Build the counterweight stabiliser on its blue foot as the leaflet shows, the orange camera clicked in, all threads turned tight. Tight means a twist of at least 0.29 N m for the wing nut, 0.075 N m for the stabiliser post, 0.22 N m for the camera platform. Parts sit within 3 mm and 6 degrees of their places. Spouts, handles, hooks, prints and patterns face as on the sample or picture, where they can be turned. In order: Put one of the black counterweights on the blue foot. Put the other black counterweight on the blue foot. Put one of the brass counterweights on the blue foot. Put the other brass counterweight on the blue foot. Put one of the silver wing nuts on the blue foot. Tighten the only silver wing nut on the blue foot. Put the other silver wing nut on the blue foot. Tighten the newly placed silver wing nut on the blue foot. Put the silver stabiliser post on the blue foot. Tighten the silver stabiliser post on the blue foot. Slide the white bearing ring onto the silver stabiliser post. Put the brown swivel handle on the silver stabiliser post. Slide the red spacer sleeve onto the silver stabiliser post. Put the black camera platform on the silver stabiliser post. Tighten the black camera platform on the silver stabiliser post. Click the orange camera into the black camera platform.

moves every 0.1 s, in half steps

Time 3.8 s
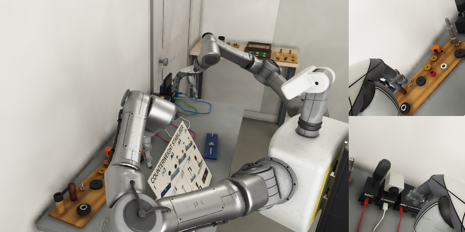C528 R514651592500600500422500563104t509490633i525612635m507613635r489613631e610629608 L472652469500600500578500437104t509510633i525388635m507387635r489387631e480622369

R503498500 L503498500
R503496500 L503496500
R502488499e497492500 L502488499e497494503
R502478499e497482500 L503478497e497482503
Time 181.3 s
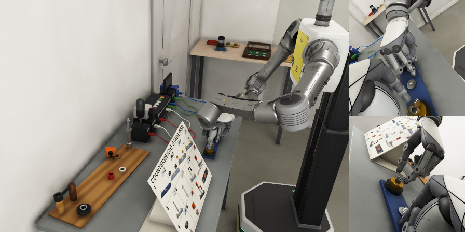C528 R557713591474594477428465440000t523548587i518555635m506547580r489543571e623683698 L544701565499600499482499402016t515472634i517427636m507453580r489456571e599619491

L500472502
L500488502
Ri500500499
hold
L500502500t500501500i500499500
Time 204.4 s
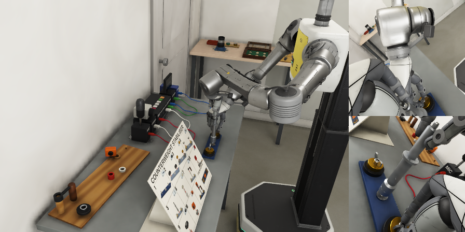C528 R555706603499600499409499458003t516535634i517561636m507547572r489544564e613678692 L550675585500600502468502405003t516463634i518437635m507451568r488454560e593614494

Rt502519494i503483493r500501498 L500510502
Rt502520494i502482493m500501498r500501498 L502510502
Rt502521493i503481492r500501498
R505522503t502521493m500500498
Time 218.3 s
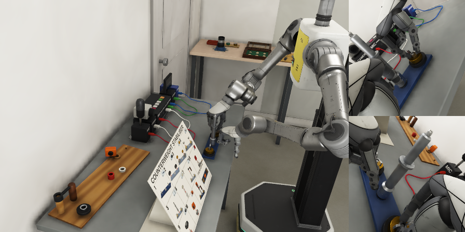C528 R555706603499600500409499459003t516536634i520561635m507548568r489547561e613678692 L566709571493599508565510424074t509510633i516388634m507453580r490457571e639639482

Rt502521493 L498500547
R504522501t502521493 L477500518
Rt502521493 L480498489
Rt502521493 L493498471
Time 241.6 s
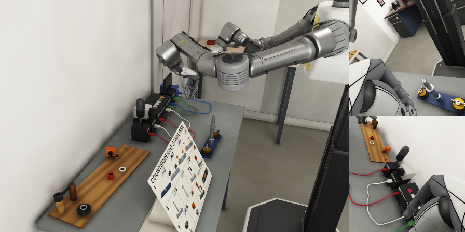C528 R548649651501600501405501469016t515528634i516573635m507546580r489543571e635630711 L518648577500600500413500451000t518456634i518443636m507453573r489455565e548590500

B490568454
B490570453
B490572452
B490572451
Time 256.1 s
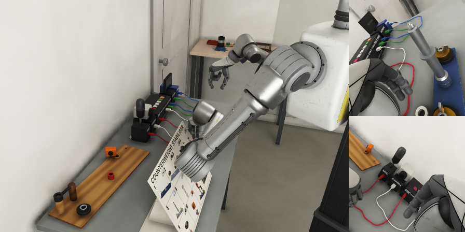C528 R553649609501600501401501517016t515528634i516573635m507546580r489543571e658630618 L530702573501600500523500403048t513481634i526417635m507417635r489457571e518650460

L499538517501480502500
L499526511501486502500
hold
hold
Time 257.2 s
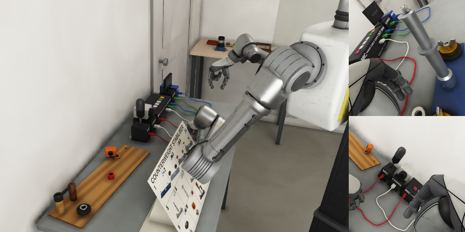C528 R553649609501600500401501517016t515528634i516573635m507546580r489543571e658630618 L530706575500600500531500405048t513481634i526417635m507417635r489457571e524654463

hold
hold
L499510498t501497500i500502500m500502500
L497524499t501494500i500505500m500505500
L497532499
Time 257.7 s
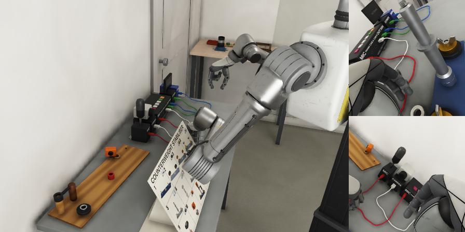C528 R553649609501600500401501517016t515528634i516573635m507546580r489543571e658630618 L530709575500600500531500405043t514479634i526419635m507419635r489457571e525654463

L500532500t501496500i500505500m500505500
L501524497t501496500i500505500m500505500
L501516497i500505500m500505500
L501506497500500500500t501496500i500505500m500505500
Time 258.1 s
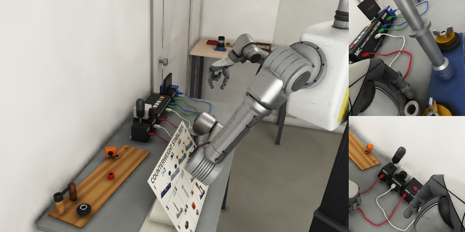C528 R553649609501600500401501517016t515528634i516573635m507546580r489543571e658630618 L529714575500600500531500405033t515474634i526425635m507425635r489457571e527656463

L502502499t501496500i500505500m500505500
Li500505500m500505500
Lt501496500i500505500m500505500
Lt500498500i500505500m500505500
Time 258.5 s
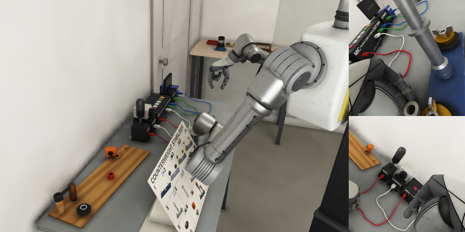C528 R553649609501600501401501517016t515528634i516573635m507546580r489543571e658630618 L529714575500600500531500405024t515472634i526431636m507432635r489457571e527656463

Lt500499500i500501500m500501500
Lt501494499i499502499m500501499
Lt501492498i499502499m500502499r500500497
Lt501491498i499504499m500503499
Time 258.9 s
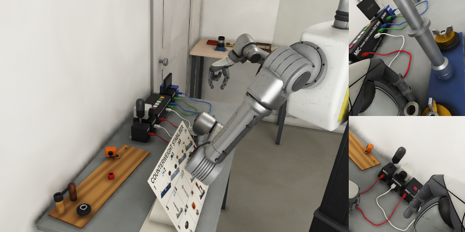C528 R553649609501600500401501517016t515528634i516573635m507546580r489543571e658630618 L529714575500600500531500405023t515472634i526432635m507433635r489457570e527656464

Lt501491498r500500497
Lt501492499r500500497
Lt501492499r500500497
L501498497
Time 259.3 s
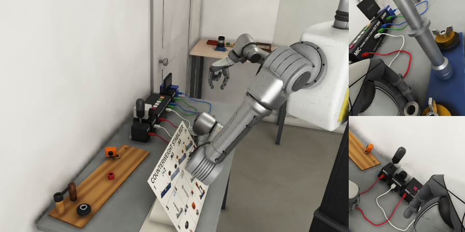C528 R553649609501600500401501517016t515528634i516573635m507546580r489543571e658630618 L529714575500600500531500405022t515471634i526432636m507433635r489457566e527656464

L499482498t501492498r500499498
L500458500500498500500
L504424505500494500500
L509400508500492500500t500493499r500499499
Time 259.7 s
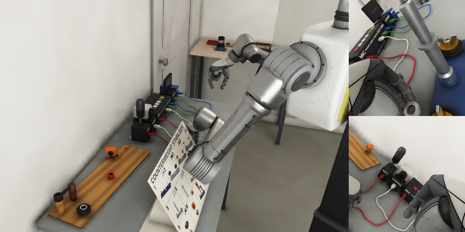C528 R553649609501600500401501517016t515528634i516573635m507546580r489543571e658630618 L529706576500600500533500405022t515471634i526432636m507433635r489456564e525655464

L517390507500490500500e481486527
L525390507500488500500t500492499r500499499e486488536
L533392504498488501500
L540394506498486501500t500492498
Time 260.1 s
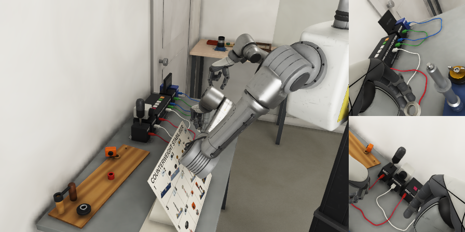C528 R553649609501600500401501517016t515528634i516573635m507546580r489543571e658630618 L534684577500600500540500408022t515471635i526432636m507433635r489455563e523653470

L551400509498484501500
L559408513500482500500
L560438523500478500500
L553472534498476501500e542504579
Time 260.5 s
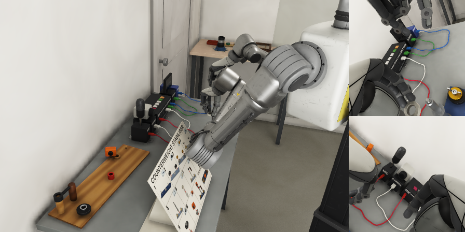C528 R553649609501600500401501517016t515528634i516573635m507546580r489543571e658630618 L543667579500600501550501413022t515471635i526432636m507433635r489455563e529654483

L535502531498480501500t500493498
L515514522500488500500t500493498
L505514509t500492498
Lt500492499
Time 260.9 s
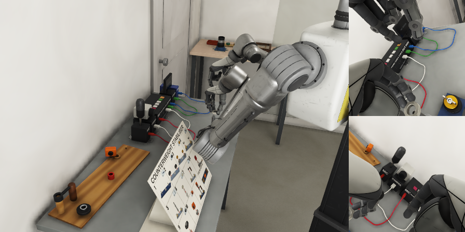C528 R553649609501600500401501517016t515528634i516573635m507546580r489543571e658630618 L549668586500600500560500420022t515471634i526432636m507433635r489455563e534655491

Lt500492499
L499498498t500492499
Lt500492498
L496500499t500492498
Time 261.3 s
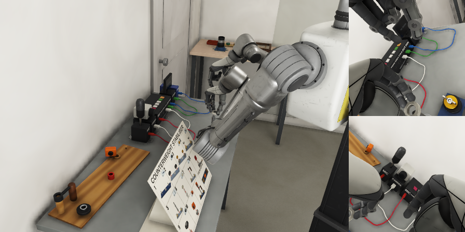C528 R553649609501600500401501517016t515528634i516573635m507546580r489543571e658630618 L549669586500600500560500420022t515471635i526432636m507433635r489455563e534655491

L492502496499500503500t500493498
L492506496t500493498
L497508497t500493498
L499510498t500492498
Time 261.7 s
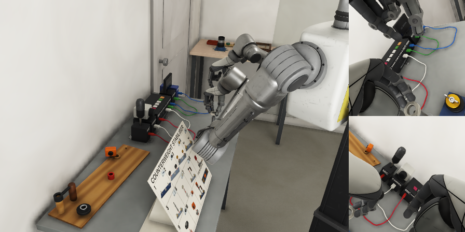C528 R553649609501600500401501517016t515528634i516573635m507546580r489543571e658630618 L548670585499600499560500420022t515471634i526432636m507433635r489455563e533655490

L501510497t500492498
L501510497t500492499
L501510497t500493499
L501512496t500493499
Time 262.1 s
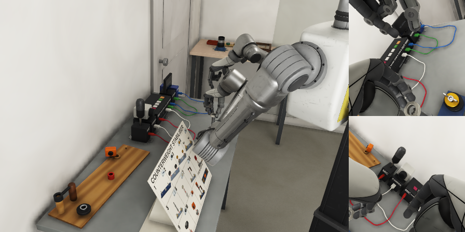C528 R553649609501600500401501517016t515528634i516573635m507546580r489543571e658630618 L548672585499600499560500420022t515471635i526432636m507433635r489455563e534655489

L501512496t500492498
L499510498t500492498
L499510498t500492498
L499510498t500492498
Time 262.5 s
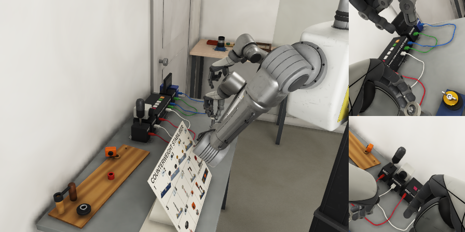C528 R553649609501600500401501517016t515528634i516573635m507546580r489543571e658630618 L548675585499600499560500420022t515471635i526432636m507433635r489455563e534656488

L501510497t500492498
L501510497t499492498
L499510498t499492498
L499510498t499492498
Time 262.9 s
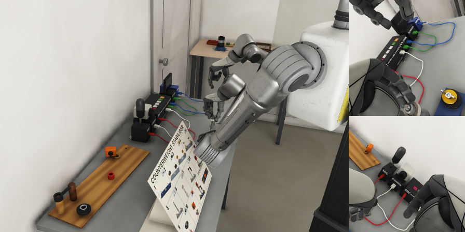C528 R553649609501600500401501517016t515528634i516573635m507546580r489543571e658630618 L548677585499600499560500420022t515471634i526432636m507433635r489455563e535656487

L501510497t499492498
L501512497t499492498
L499512498t499492498
L499510498t499492498
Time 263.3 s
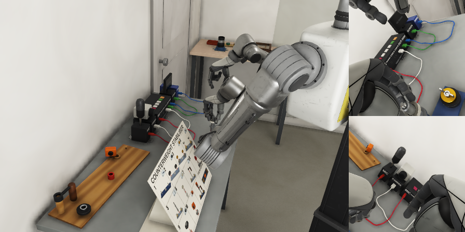C528 R553649609501600500401501517016t515528634i516573635m507546580r489543571e658630618 L548680585499600499560500420022t515471634i526432636m507433635r489455563e535657486

L499508498t499492498e495498497
L499510498t499492498e495498497
L499510498t499492498e497500497
L501510497t499492498i500503499e499500496
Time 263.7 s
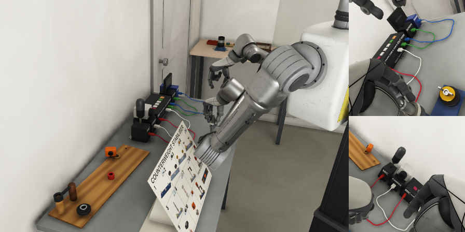C528 R553649609501600500401501517016t515528634i516573635m507546580r489543571e658630618 L548682585499600499560500420022t515471634i526432636m507433635r489455563e535657485

L501510497t499492498
L499510498t499492499
L499512498t499492498
L499510498t499492498
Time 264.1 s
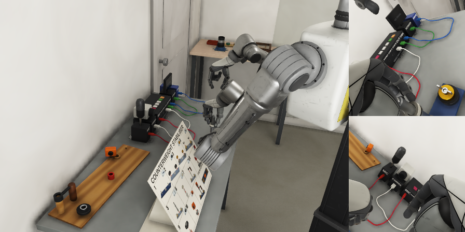C528 R553649609501600500401501517016t515528634i516573635m507546580r489543571e658630618 L548685585499600499560500420022t515471634i526432635m507433635r489455563e535657484

Lt499492498
Lt499492499
Lt499492499
Lt499492498
R503498501 Lt499494498i499502499m500502499
R516494516 L499498498t500498500i500501500m500501500
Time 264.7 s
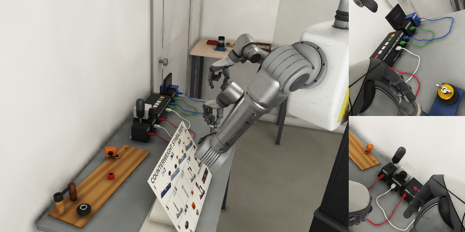C528 R553649609501600500401501517016t515528634i516573635m507546580r489543571e658630618 L548685585499600500560500420022t515471634i526432635m507433635r489455563e535657484

R532488534 L499496498t500501500i500499500m500499500
R549482556
R560478571 L502496499i500499500m500498500
R566476578 L501494497t500501500i500498500
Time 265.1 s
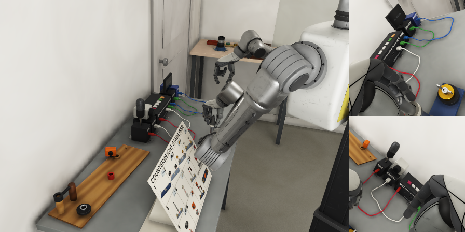C528 R562646620501600501401501517016t515528634i516573635m507546580r489543571e669626621 L548685586499600499560500420025t515473634i526431635m507432635r489455563e535657484

R568478577 L501490497t500503500i500496500m500496500
R566476578 L499480498t499506500i500492500m500492500r500501503
R564478576 L499460498t499508500i500490500m500489500r500501505
R558478570 L499426496501498502500t499509500i500489500m500488500r500501506
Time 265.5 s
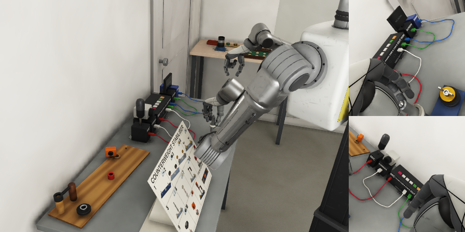C528 R576642637501600500401501517016t515528634i516573635m507546580r489543571e684617624 L548681586499600499560500420039t514478634i526423635m507424635r489456566e535657486

R550482560 L491406492500496500500t499505500r500501505e485482538
R538486542 L460416479500488500500t500502500i499496500e475482520
R522490524 L427440462500482500500e468484493
R509494510 L409466449500482500500r500500501e462488466
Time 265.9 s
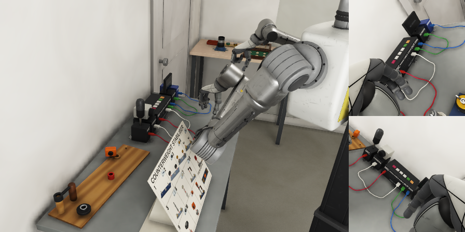C528 R584639647501600500401501517016t515528634i516573635m507546580r489543571e691612625 L540665582499600500566501425051t513483634i525416635m507416635r489457570e530654488

L400484441498486501500
L399494437498488501500
L403496438500488500500
L407500437500490500500e464486432
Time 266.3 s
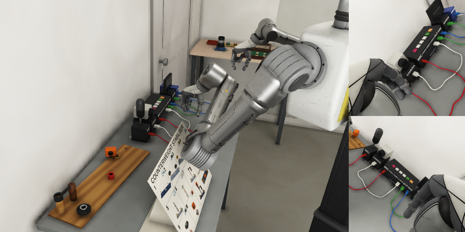C528 R584639648501600500401501517016t515528634i516573635m507546580r489543571e691612625 L522663572500600499572500431051t513483634i525416635m507416635r489456571e523652475

L407502437501490502500e465482429
L406506435501490502500e468482426
L406508433500492500500
L408508433500492500500
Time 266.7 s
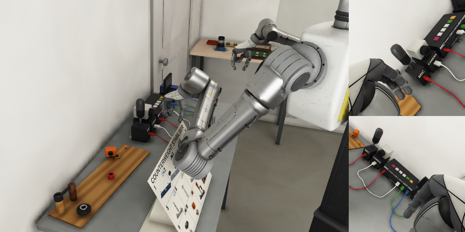C528 R585639648501600500401501517016t515528634i516573635m507546580r489543571e691612625 L500664557500600499577500436051t513483634i525416635m507416635r489456571e516649459

L409510432501492502500
L409512430501492502500
L409512430500492500500
L411512431500492500500e487472437
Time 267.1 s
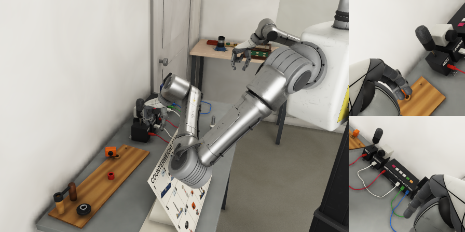C528 R584639648501600500401501517016t515528634i516573635m507546580r489543571e691612625 L483666545500600500580500440051t513483634i525416635m507416635r489456571e514644445

L413514429501492502500
L415516428501494502500
R501498497 L414516426501494502500
L417518428500492500500
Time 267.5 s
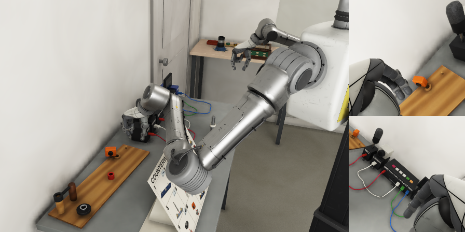C528 R584639647501600500401501517016t515528634i516573635m507546580r489543571e691612625 L462670529500600500583500444051t513483634i525416635m507416635r489456571e512639432

L416518426500492500500
L418518425501494502500
L418520425501494502500
L420520425499494503500
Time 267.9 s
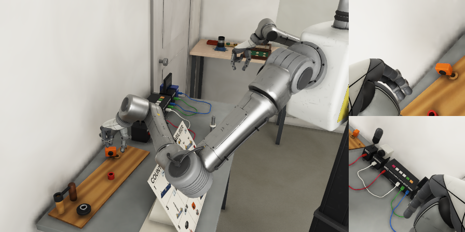C528 R584639647501600500401501517016t515528634i516573635m507546580r489543571e691612625 L446674515500600500585500448051t513483634i525416635m507416635r489456571e511634424

L420520425499492503500e489474478
L421520422501492502500
L421520422501494502500
L424522423500494500500
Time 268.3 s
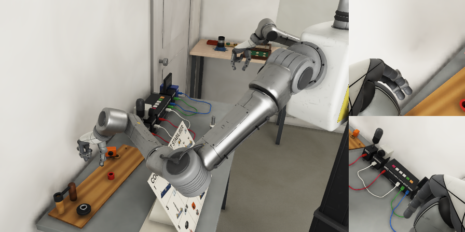C528 R584639647501600500401501517016t515528634i516573635m507546580r489543571e691612625 L427679497500600500588500452051t513483634i525416635m507416635r489456571e509628419

L423522421500494500500
L425524421501494502500
L427522422499494503500
L435522428499494503500
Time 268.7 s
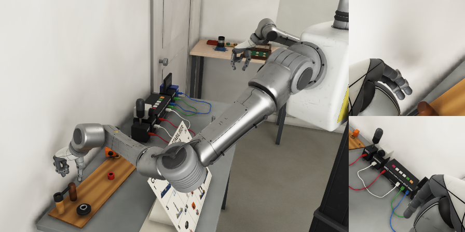C528 R584639647501600501401501517016t515528634i516573635m507546580r489543571e691612625 L411685481500600500590500456051t513483634i525416635m507416635r489456571e506624420

L445518440501494502500
L462512458
L476506472
L491502486
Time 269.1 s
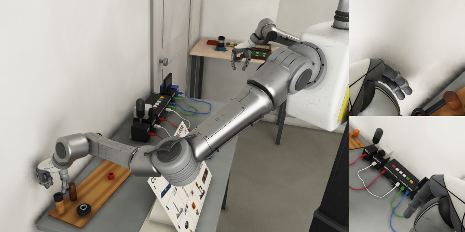C528 R584639647501600501401501517016t515528634i516573635m507546580r489543571e691612625 L401688471500600501591500458051t513483634i525416635m507416635r489456571e503622423

L501498496498498501500
hold
hold
hold
